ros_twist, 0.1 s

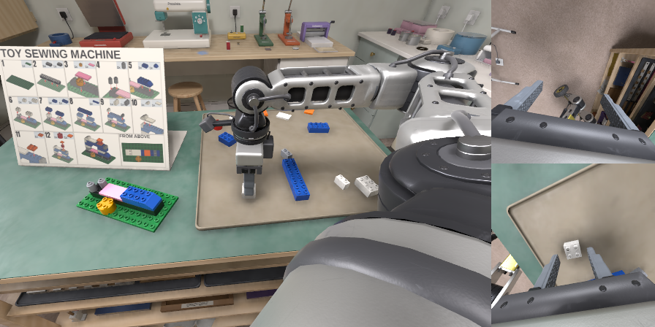R 321 -313 52, 0 0 -100, 65 -76 0, 52. L 301 471 123, 0 0 -100, 72 -69 0, 110. Base. Head -47 42. Camera 97 -61 406, 51 -54 -67, -73 -68 0

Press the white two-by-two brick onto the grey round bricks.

right_twist: {linear: {x: 0.000, y: 0.000, z: 0.000}, angular: {x: 0.00, y: 0.00, z: 0.00}}
right_gripper: {position: 0.052}
left_twist: {linear: {x: 0.000, y: 0.000, z: 0.000}, angular: {x: 0.00, y: 0.00, z: 0.00}}
left_gripper: {position: 0.110}
cmd_vel: {linear: {x: 0.000, y: 0.000}, angular: {z: 0.00}}
head: {pan: 0.00, tilt: 0.00}
